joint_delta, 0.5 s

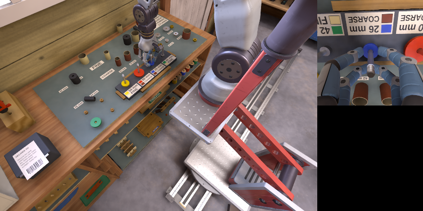R joints -6 24 135 0 21 -83, 662 40 870, 0 0 -100, 1 100 0, 23, tips 18 -18 147, 18 21 147, -18 6 143, -18 -6 143. Torso joints 408. Base. Camera 228 465 1444, 32 -38 -87, -75 -66 1

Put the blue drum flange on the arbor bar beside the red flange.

R500502500500498500511t500493500i500507500m500508501r500492501 B500500500
